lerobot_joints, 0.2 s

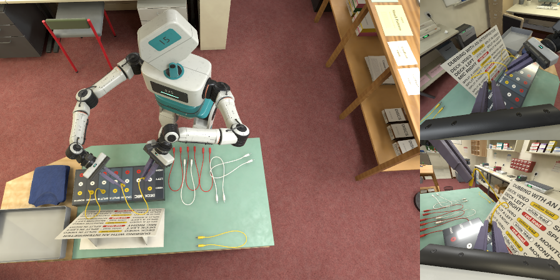R joints 89 27 -77 56 -48 63 -58, 650 -27 208, 17 86 -48, 98 -20 -1, 11. L joints 115 36 -84 97 -97 74 43, 590 87 302, 65 -27 -71, -38 -93 0, 11. Torso joints 354. Base. Camera 780 437 1507, -35 -11 -93, -36 93 2
{"right_j1.pos": 89.5, "right_j2.pos": 27.3, "right_j3.pos": -76.6, "right_j4.pos": 55.5, "right_j5.pos": -48.2, "right_j6.pos": 63.3, "right_j7.pos": -58.2, "right_grip.pos": 8, "left_j1.pos": 114.9, "left_j2.pos": 36.0, "left_j3.pos": -84.4, "left_j4.pos": 96.8, "left_j5.pos": -96.6, "left_j6.pos": 73.7, "left_j7.pos": 42.9, "left_grip.pos": 8, "t1.pos": 354.4, "forward.pos": 0.0, "left.pos": 0.0, "turn_left.pos": 0.0}

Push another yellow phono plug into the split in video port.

{"right_j1.pos": 90.2, "right_j2.pos": 25.9, "right_j3.pos": -77.6, "right_j4.pos": 52.7, "right_j5.pos": -50.2, "right_j6.pos": 60.1, "right_j7.pos": -55.8, "right_grip.pos": 0, "left_j1.pos": 111.3, "left_j2.pos": 35.3, "left_j3.pos": -88.8, "left_j4.pos": 100.4, "left_j5.pos": -107.3, "left_j6.pos": 72.0, "left_j7.pos": 55.7, "left_grip.pos": 0, "t1.pos": 354.4, "forward.pos": 0.1, "left.pos": 0.0, "turn_left.pos": 0.0}
